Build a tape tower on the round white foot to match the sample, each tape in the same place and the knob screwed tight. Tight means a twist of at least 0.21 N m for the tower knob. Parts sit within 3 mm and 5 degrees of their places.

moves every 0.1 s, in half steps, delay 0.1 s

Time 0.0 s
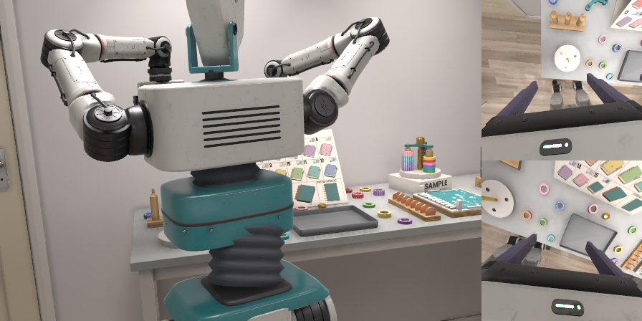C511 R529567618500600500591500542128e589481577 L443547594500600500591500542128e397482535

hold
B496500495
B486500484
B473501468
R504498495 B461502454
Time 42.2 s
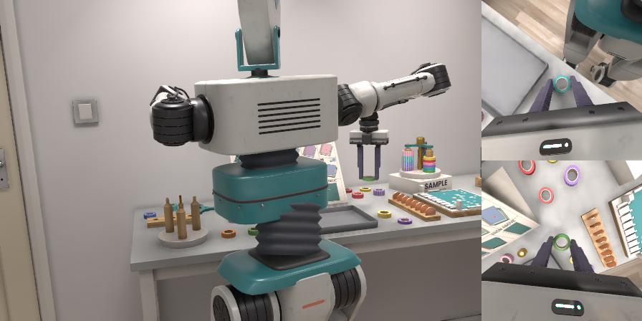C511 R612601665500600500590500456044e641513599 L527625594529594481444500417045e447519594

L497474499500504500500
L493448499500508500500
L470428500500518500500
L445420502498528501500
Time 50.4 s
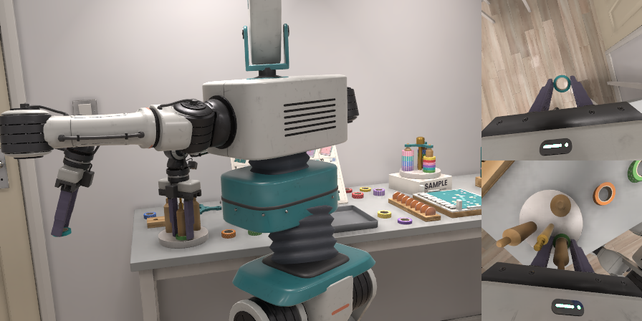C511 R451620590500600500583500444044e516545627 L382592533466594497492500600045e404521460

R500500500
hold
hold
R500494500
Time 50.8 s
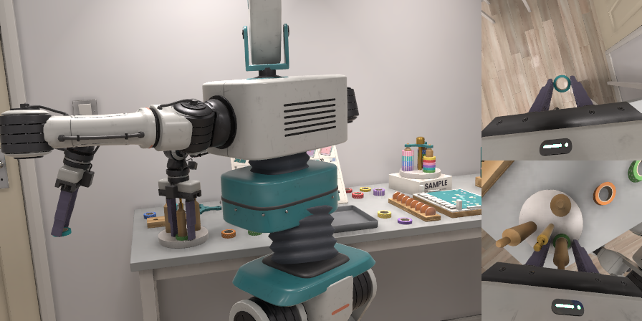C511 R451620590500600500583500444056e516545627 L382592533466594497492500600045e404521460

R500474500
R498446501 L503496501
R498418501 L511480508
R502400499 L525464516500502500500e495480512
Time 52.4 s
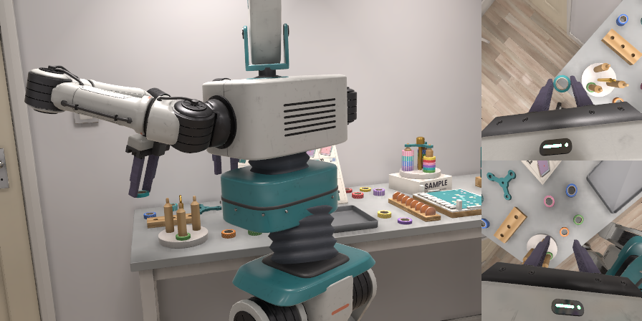C511 R488579612499600500574501433060e552523647 L428579572470594517552500586045e399504501

R597510551499512498500 L578516567500532500500e524492589
R599510550499512498504 L577520565500532500500e529496584
R598510548499510498500 L566524556502528499500e528506571
R598508548501510497500 L550526544502520499500
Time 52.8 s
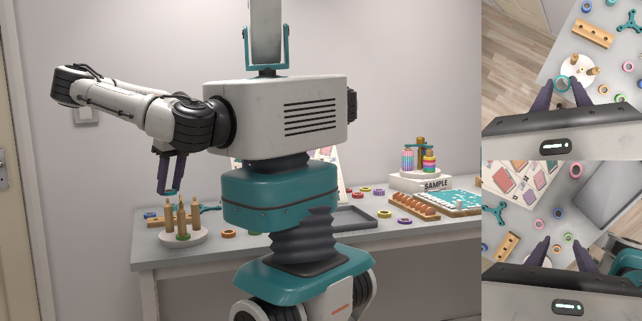C511 R512581625499600500568501426064e584526646 L447584588476594524572501570045e406503526

R598506548501510497500 L528522524501510497500
R598506548499510498500 L512514510502504499500
R598506548499512498500 L504508503
R596506549501512497500 L500504500500500500500
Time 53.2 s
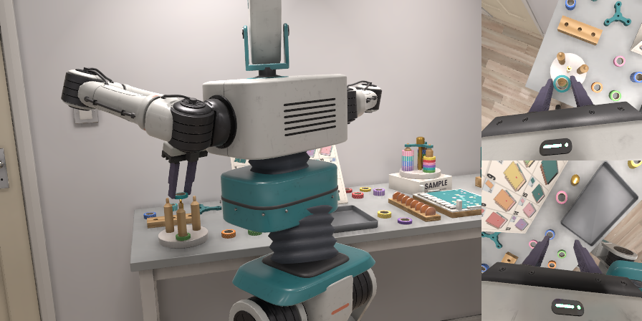C511 R534583636499600499561500421064e609526636 L451588591477594526575500566045e408505530

R597506551502510499500
R597504551502510499504
R596504553501512497500 L500500500
R594504554499512498500
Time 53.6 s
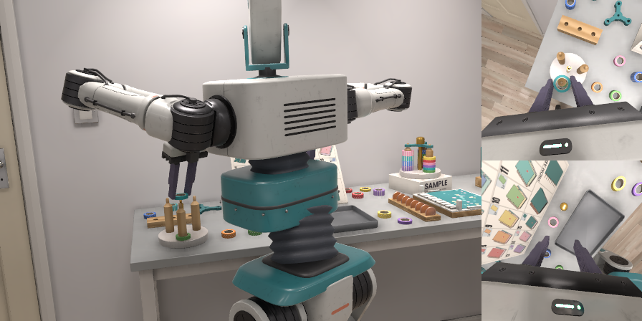C511 R555584647499600500554500416068e626524621 L451588591478594526575500566045e408505530

R594504554500510500500
R595502556502510499500e531498456
R593500560501510497500e522504468
R589500562501512497500e515500476
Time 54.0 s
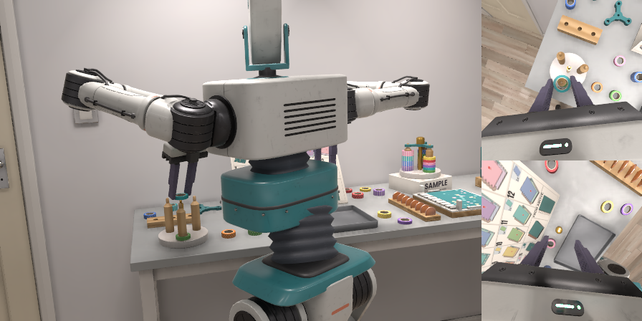C511 R573584658499600499549500413068e632523613 L451588591478594526575500566045e408505530

R588500564502512499503e508502489
R586500568502510499500
R579502573502510499500
R575506578501512497500
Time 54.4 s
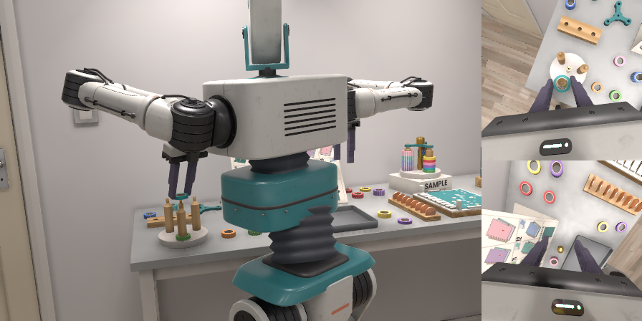C511 R595584675499600499540500408070e633524610 L450588591478594526575500566045e408505530

R566518583501512497495
R557534583502510499500
R543560572502508499500
R528582558503504496505
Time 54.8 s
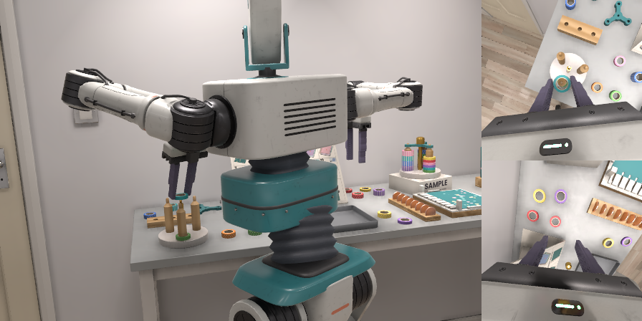C511 R608592692499600499533499406067e627525620 L451588591478594526575500566045e408505530

R514596540504502498500
R504598525
R499576512
R497546504502500499500
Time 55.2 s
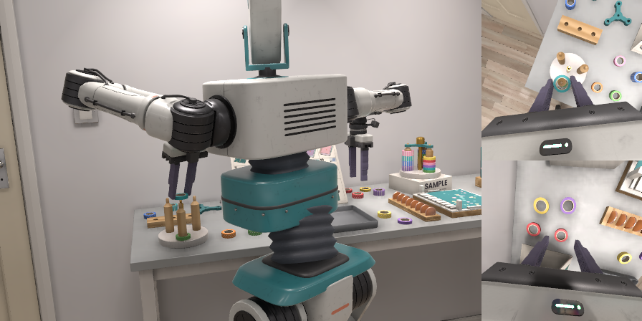C511 R610610697499600499532499405066e622527625 L451588591478594526575500566045e408505530

R498522501
R497510499
hold
hold
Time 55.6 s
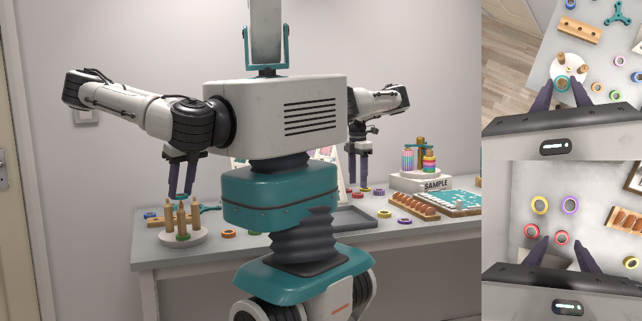C511 R610614698500600500532500405066e621528626 L450588591478594526575500566045e408505530

hold
L497522499
L496546500
L497560499
R498504501 L498566501
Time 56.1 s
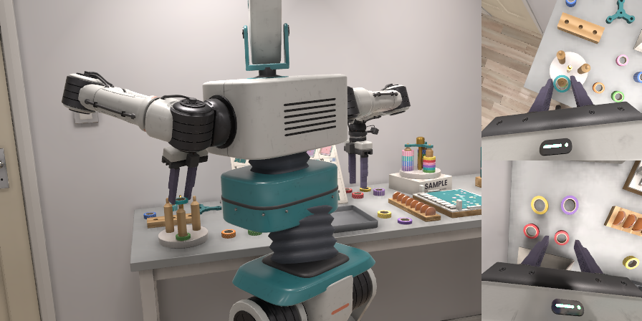C511 R610614697500600500532500405066e621528626 L450593591477594526575500566045e407508531

R497522499 L500578500
R496542497 L500584500
R499548498 L502570499
R500544500 L500550500
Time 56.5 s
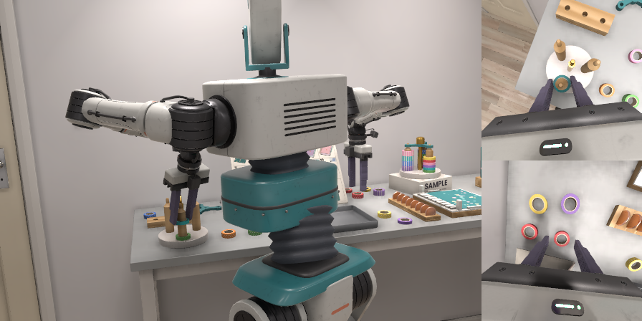C511 R609620697500600500532500405066e620529627 L450612591477594525575500566045e408520535

R500528500 L500526500
R500512500 L500510500
hold
R500500500
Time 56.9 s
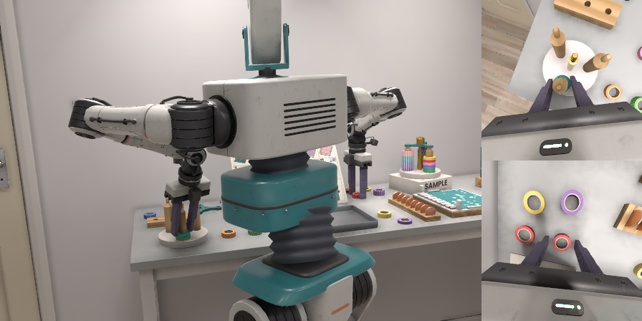C511 R609626697500600500532500405066e619530628 L450617591477594526575500566045e408523536

R498500501500500500464 L500500500500500500515
L500500500500500500511
hold
hold
hold
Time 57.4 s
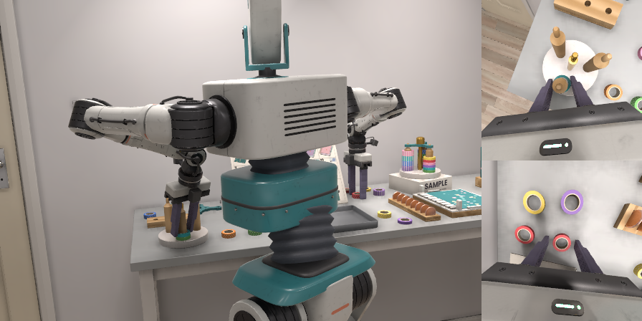C511 R609626697500600500532500405066e619531628 L450617591477594526575500566056e408523536

hold
hold
hold
hold
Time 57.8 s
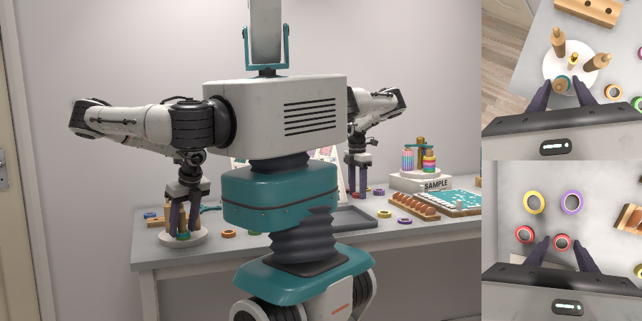C511 R609626697500600500532500405051e619531628 L450617591477594526575500566056e408523536

hold
R500496500 L500496500
R500474500 L500474500
R500446500 L500444500
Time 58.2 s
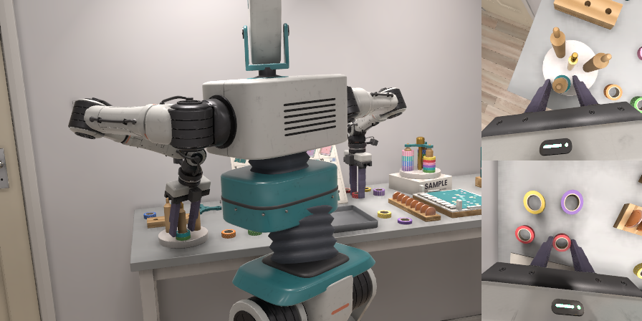C511 R609623697500600500532500405045e619530627 L450614591478594526575500566056e408521535

R498420496500502500500 L500416500
R495404491500504500500 L499400498e498434479
R489398483500506500500 L489398492497494499500
R481400476498506501500 L476404485496488497500
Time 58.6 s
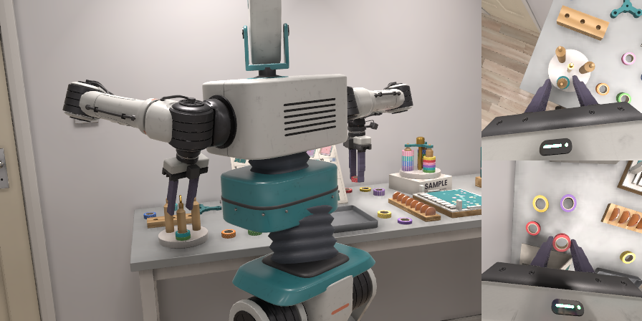C511 R608604696500600501530501404045e625526622 L449594591477594525574500567056e407508530

R464412462497504499500 L449426472495484496500
R448428448497504499500 L424452459495480496500
R432452439498504501500 L407476452495478496500
R420472434498504501500e514502484 L401492453494478494500
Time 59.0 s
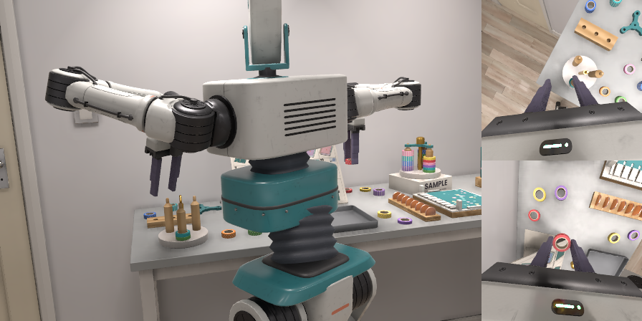C511 R597587685500600501526501404045e629523617 L434582583478596519564499577056e401505513

R414488435498504501500e505506493 L398508457494478494500e480512415
R408494438498504501500 L400520460495478496500
R406498441496506502500 L412536465495480496500
R407500443 L430550469495482496500
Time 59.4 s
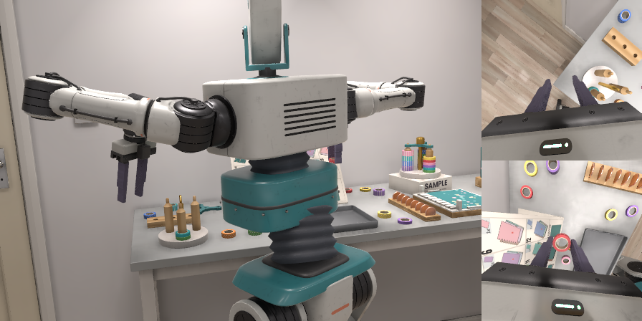C511 R578585671501600501523501403045e629524617 L413586574480597513551499586056e397509497

R403500445498504501500 L459540483
R404498447498504501500 L486522494
R405498448498504501500 L497508499
R405498448498504501500 L500502500
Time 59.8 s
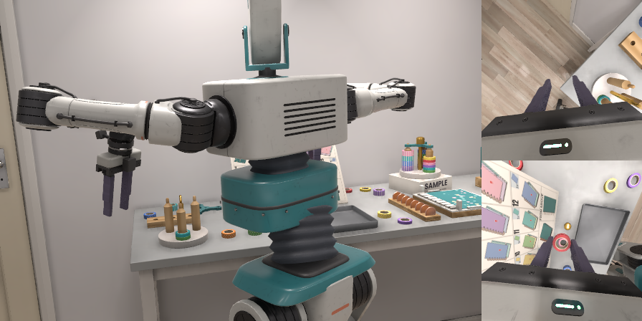C511 R557585660501600500520500402045e623525624 L408592571481598511547500588056e397512494

R403498449498504501500
R404498451499506503500e441502551
R405496453e434498551
R402496452500504500500e423502552 L500500500500498500500
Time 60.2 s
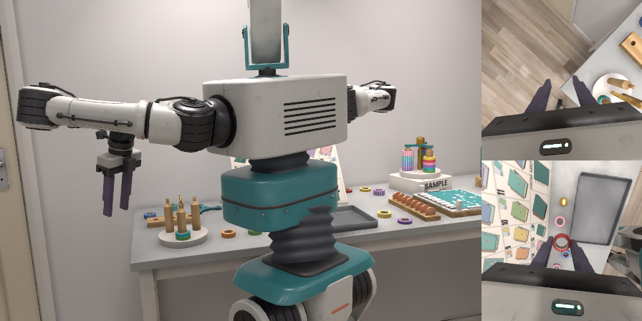C511 R536584649500600500516500401045e609526635 L408592571480597511547500588056e397512494

R402498452500504500500e415502549
R403496454499504503500 L501500502500500500500
R403496454499504503500
R402496452498506501500 L500500500
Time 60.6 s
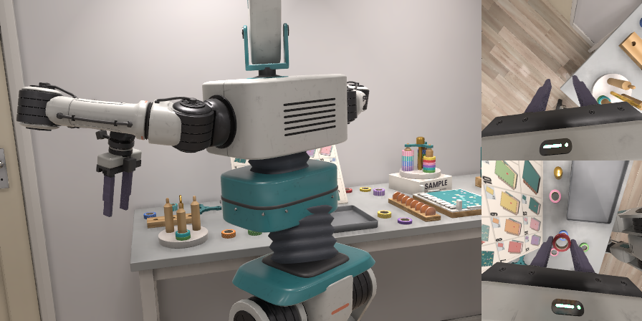C511 R515583638500600500513500401045e589526645 L408592571480597510547500589056e397512495

R402496452
R403498454501504502500
R403498454501506502500
R403496454e395492499
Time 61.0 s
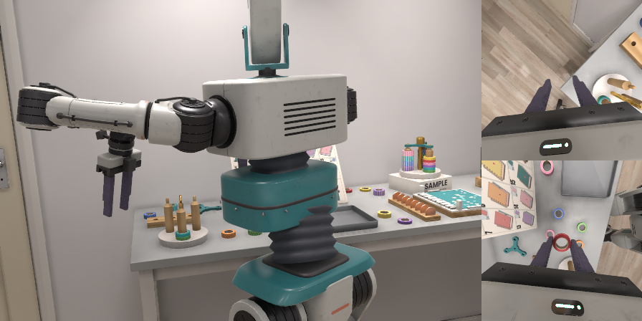C511 R496583629501600500509500400045e570527648 L407592571480597510547500588056e397512494

R405496453501504502500e400488490
R404498451
R404500451499502503500
R407506452
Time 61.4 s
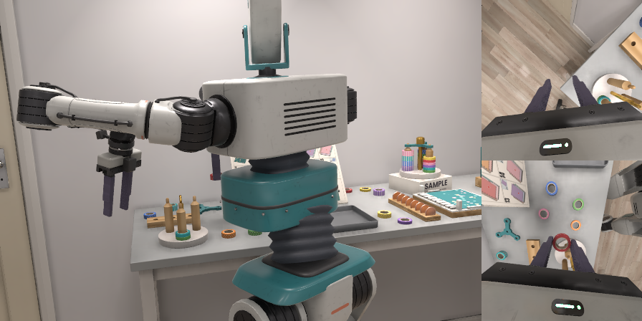C511 R472582617501600500506500400045e541525644 L408592571480597510547500588056e397512494

R419518459
R438528467
R466528482
R488520495
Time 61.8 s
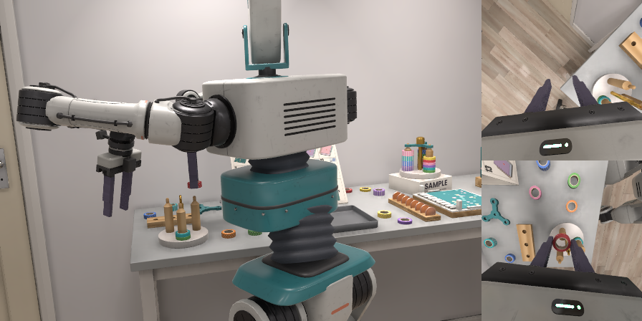C511 R459586609501600500506500400045e529526639 L407592571480597510547500588056e397512494

R498512501
R500506500
hold
hold
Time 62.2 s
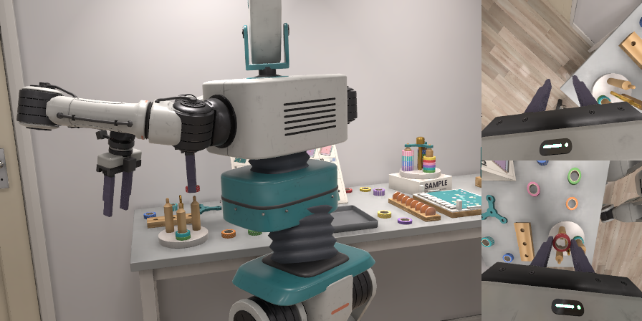C511 R458589609500600500506500400045e528528638 L408592571480597510547500588056e397512494

hold
R504524500
R506548499
R504564498
R502572499
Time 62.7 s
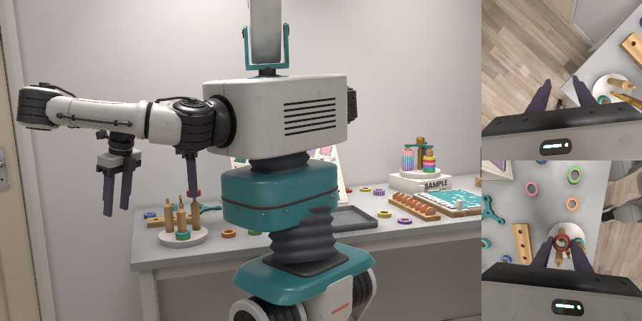C511 R459596609500600500506500400045e529532638 L408592571480597510547500588056e397512494

R500584500
R500590500
R500578500
R500556500
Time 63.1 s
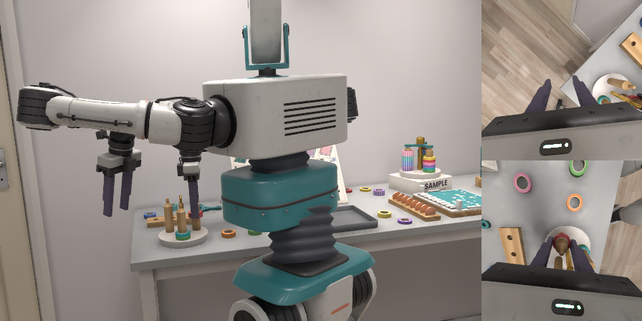C511 R459614609500600499506499400045e529541637 L407592571480597510547500588056e397512494

R500530500
R500514500502500499514
R498504501500500500511
hold
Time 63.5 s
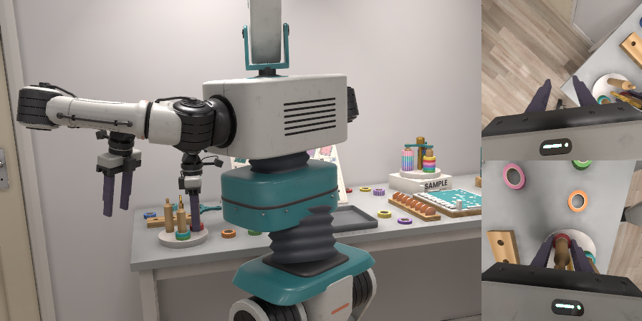C511 R459620609500600500507500400046e529543636 L408592571480597510547500588056e397512494

R500500500
R500494500
R500472500
R500444500
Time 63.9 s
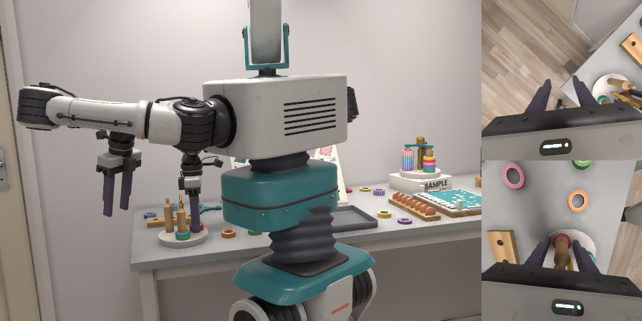C511 R459619609500600499507499400056e529542636 L408592571480597510547500588056e397512494

R500418500
R502402499
R508400503501504497500
R518412504501510497500 L503496501
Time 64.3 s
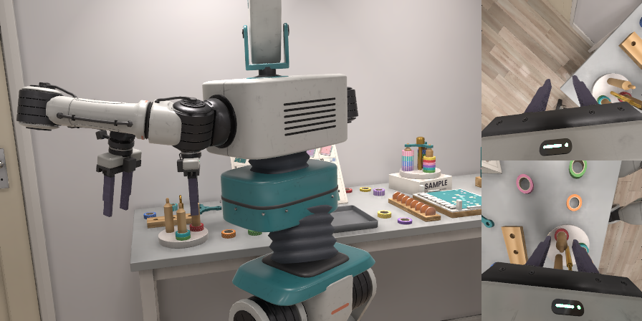C511 R459603609500600500507500400056e529535638 L408592571480597510547500588056e397512494

R548434513500516496500 L516482505499494498500
R580454523498522492500 L534468509499486498500
R599474529498524492500 L564466518498478496500
R606488530500526491505 L587474524497474495503
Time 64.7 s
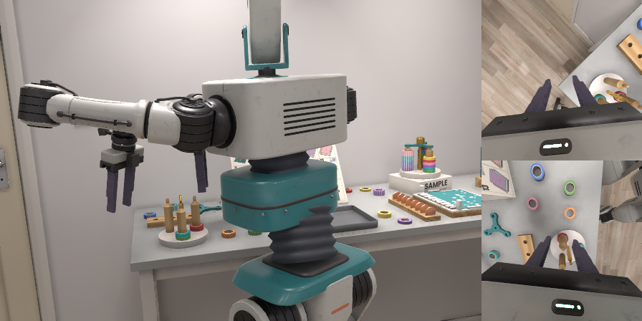C511 R472587613503600500492500400056e541527644 L413587573481598509540500592056e398509500

R610496528500526491500 L598484527496472493500e519476583
R612500527498526492503 L601490528498470492505e527474585
R612506527497526490500 L603496527498470492500
R611508525495526491500 L603500527500472491506
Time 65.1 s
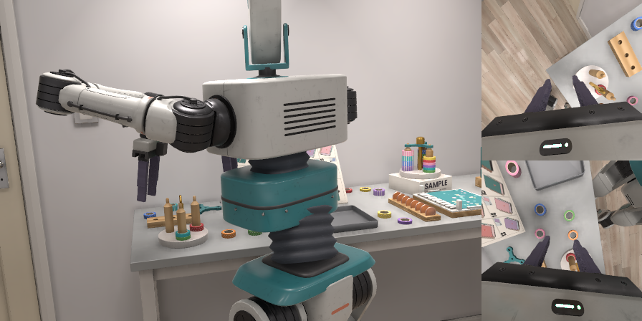C511 R496586619508600498473500404061e563527648 L434584579484599503519500598061e403504519

R610510524496526493500 L600508531501472493500
R611510523498526492503e610496485 L597514535501470493503
R610512521497526490500 L597520539500470491500
R609512517495526491504 L592526546502472490500
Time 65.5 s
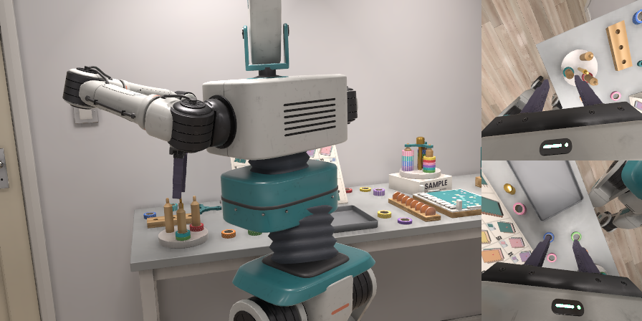C511 R520588624512599494454500411059e588527645 L457586586489599499497500600066e412505537

R609514515495526491500 L588532551503472492500
R610514512496526493500 L583538554503472492500
R610516507494526494500 L574552554503472492500e553530558
R610516503494526494503 L563564551503472494500
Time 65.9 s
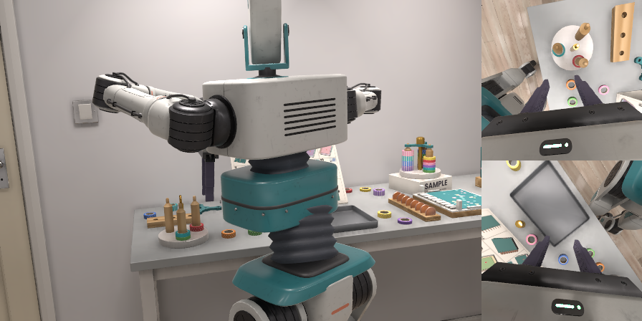C511 R541591627514598489439500420063e607527637 L473593596494600498478501597066e421509549

R608518499496526493500 L546578539503472494500
R608520495496524493500 L530584527505474493500
R608520490494524494500 L514564513
R607520489494526494500e561482407 L503540505502496499500
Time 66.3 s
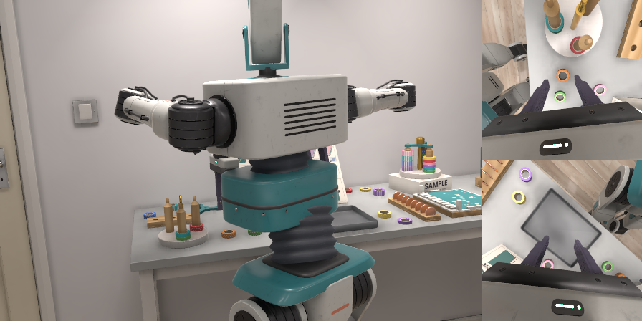C511 R568595627515597481424500436066e631523614 L485611605500600499456501590066e431521559

R608522486494526494500e549486409 L499520503
R606522482494526497500e539484407 L498508501
R604524479494526497500e530480412
R605524476495524496500e521482419 L499500498
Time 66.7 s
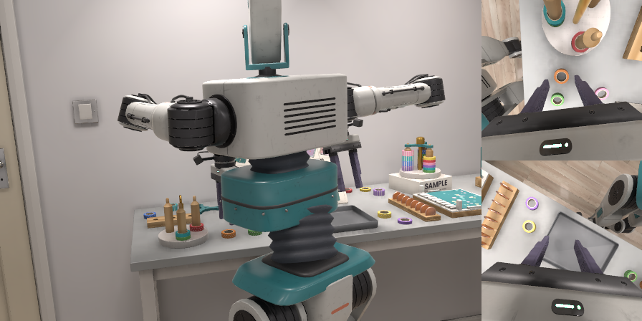C511 R592601624513595473412499452066e641520593 L485615605500600499456501590066e431523559

R605524476495522496500e516482424
R602528475495520496500e509484439
R600534475496512497500e506486447
R593534476499504498500e503490451
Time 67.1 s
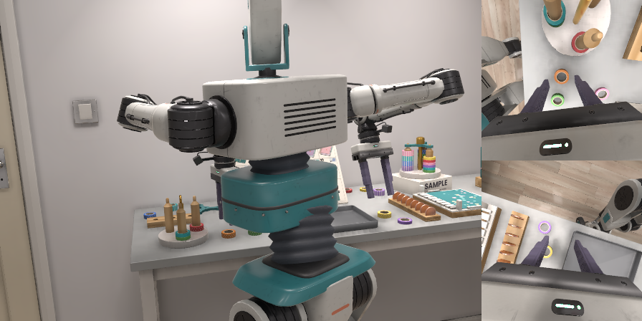C511 R612606619511594468406499466066e643517581 L485614605500600500456500590066e431523559

R568530482
R537524489
R516514496
R504506500
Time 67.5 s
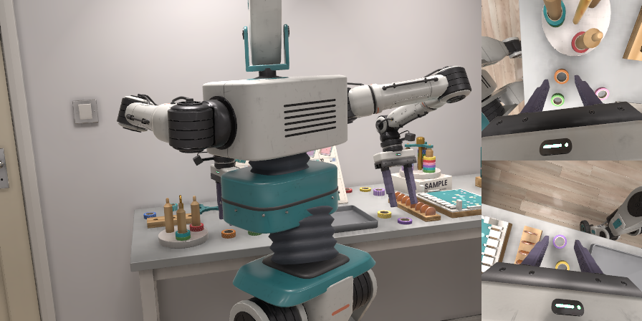C511 R628613615511594467405499468066e643515574 L485614605500600500456500590066e431523559

hold
hold
R500500500
hold
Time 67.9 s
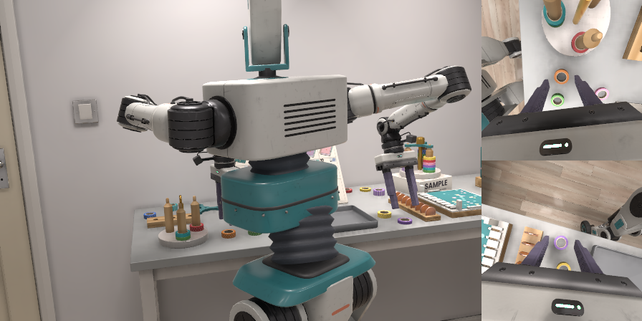C511 R628613615511594467405500468066e643515574 L485614605500600500456500590066e431523559

R500504500 L500504500
R497522499 L500522500
R496542497 L499540498
R497548499 L499548498
R498544501e502516512 L499544498
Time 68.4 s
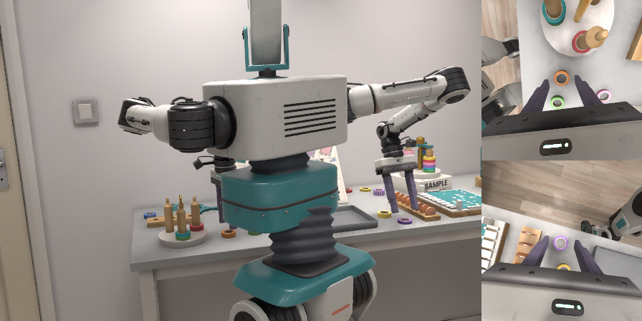C511 R628618615511594467405500468066e643516576 L485619605500600500456500590066e431525559

R501528502e502512508 L500528500
R500512500 L500512500
hold
hold
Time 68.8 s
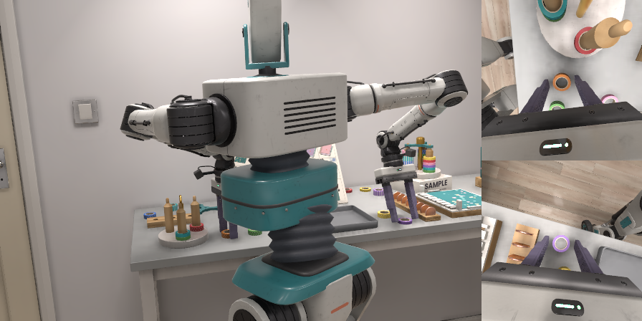C511 R627624615511594467405500468066e643518580 L485625605500600499456500590066e433529560

R500500500500500500464 L498500501502500499464
R500500500
hold
hold
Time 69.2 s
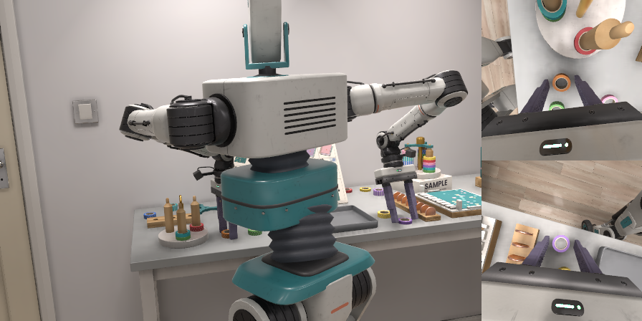C511 R627625615511594467405500468053e643519580 L485626605500600500456500590066e432529560

hold
hold
R500496500 L502496499
R497478499 L502474499500496500500
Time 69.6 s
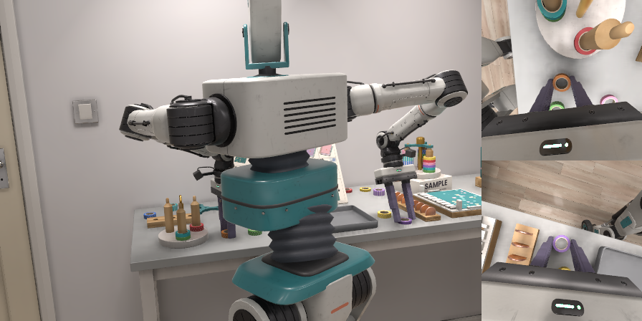C511 R627625615511594467405500468045e643518579 L485626605500600500456500590043e432529560

R491458500 L500448500500490500500
R464452501500502500500 L497428499500478500500
R434454503500504500500e499504503 L496416497498468501500
R412460505500504500500 L493408499498464501500
